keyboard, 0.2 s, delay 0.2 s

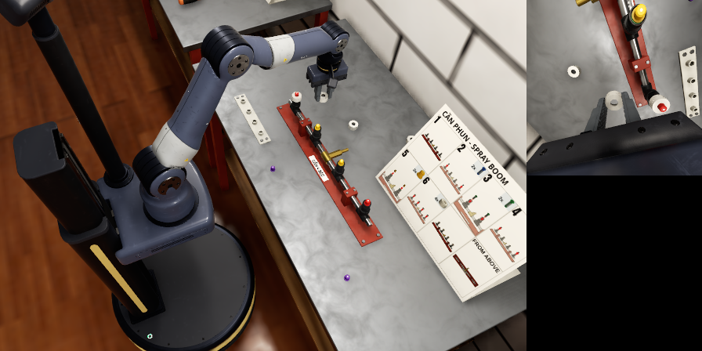R 186 1008 948, 0 100 1, -94 0 -33, 29. Base. Camera 1130, 0 84 54, 100 0 0

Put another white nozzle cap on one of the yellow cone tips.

> a8 r20 s39 q17 x12
